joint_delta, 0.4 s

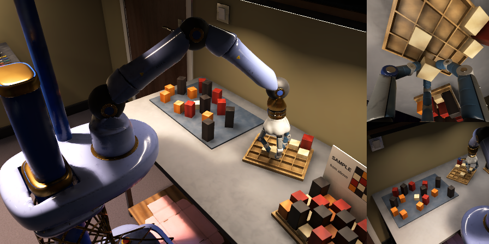R joints 18 51 -18 82 14 43 28, 546 -302 79, 5 -12 -99, 39 -91 13, 37, tips 0 -25 145, 24 13 146, -24 12 146. Torso joints 567. Base. Camera -239 -808 817, 49 67 -57, 80 -60 -2

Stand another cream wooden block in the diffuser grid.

R505515507496501487490485t500507498i484495494m515495494 B500500500
